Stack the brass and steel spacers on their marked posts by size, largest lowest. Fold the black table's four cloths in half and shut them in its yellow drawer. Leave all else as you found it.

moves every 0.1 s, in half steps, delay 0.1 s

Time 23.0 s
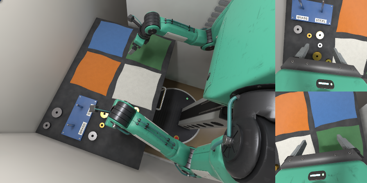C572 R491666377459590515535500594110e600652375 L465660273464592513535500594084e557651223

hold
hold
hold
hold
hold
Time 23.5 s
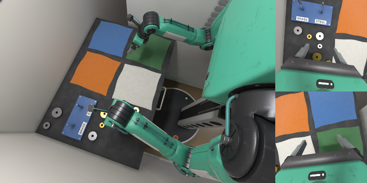C572 R491665377459590515535500594110e598652376 L465659274464592513535500594084e555651223

hold
hold
L485500501500498500500
L463502503
L436506504500496500500
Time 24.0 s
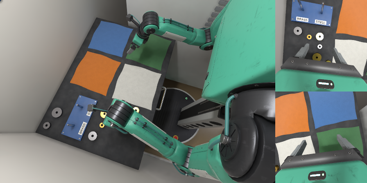C572 R490665377459590515535500594110e598652376 L463660274464592513534500594084e554652224

L417508504500494500500
L411506506500492500500
L411506506501492502500
L411506506501494502500
L415506505500494500500
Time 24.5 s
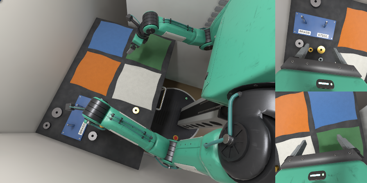C572 R490666377459590515535500594110e598652376 L441662275463592511529500596084e536652230

L436504504
L460502501501496502500
L483498500
hold
hold
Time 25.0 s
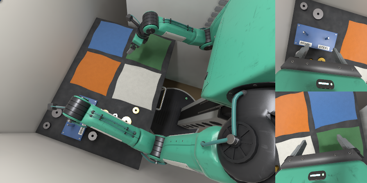C572 R490666377459590515535500594110e598652376 L425663276463592510525500597084e524649235

hold
hold
hold
L485500501500500500492
L467502501
L446502502
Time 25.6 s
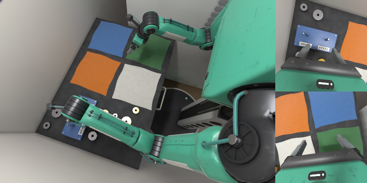C572 R490665377459590515535500594110e598652376 L423664277463592510525500597076e523649235

L431504503
L420504503
L416504502
L416506502
L420512503
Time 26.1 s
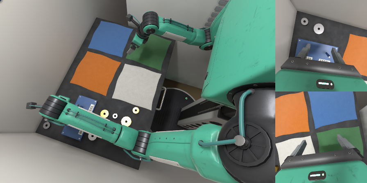C572 R490666377459590515535500594110e598652376 L402666277463592510525500597076e507644239

L427528503
L436540504
L446546504
L458546502
L471538502
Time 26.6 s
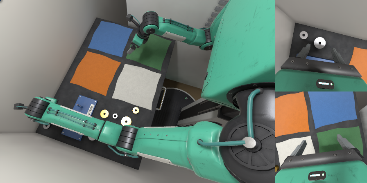C572 R490666377459590515535500594110e598652376 L383676278463593510525500597076e493635244

L481526500
L492512501
hold
hold
hold
hold
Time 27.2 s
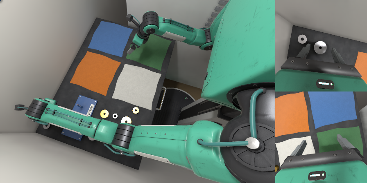C572 R490665377459590515535500594110e599652376 L380681278463592510525500597076e490633246

hold
hold
L503496501
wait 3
L502506499
L502514499
L501526502
